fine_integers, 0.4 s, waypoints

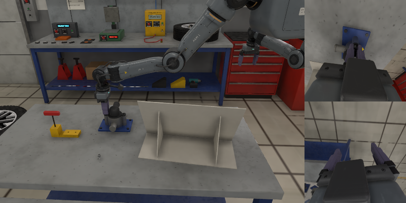R 527 -170 1055, 9 1 -100, 0 -100 -1, 94. L 247 770 954, 0 0 -100, 97 -23 0, 12. Base. Camera -823 692 1554, 87 -14 -47, -17 -99 -2
52693,-16992,105550,-31244,1,-1449,9400,24698,76971,95377,24653,19470,31,1205,0,0,0

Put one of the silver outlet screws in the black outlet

52684,-16997,105555,-31245,0,-1447,9400,24695,76969,95237,24661,19479,11,3007,-1,0,1
